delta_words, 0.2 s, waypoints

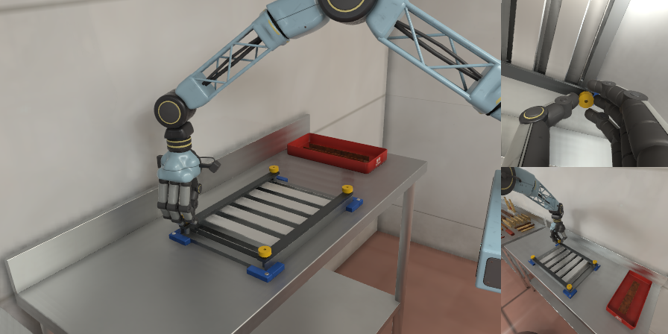R -194 597 1094, -1 100 -4, -36 -4 -93, 23, tips 0 -21 175, 30 13 176, 0 25 178, -30 12 176. Camera 665, -2 40 92, 100 5 0

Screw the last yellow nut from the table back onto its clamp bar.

R right 2 up 1 near 1 cw 25 close 15t500509497i500500500m500484494r500500500
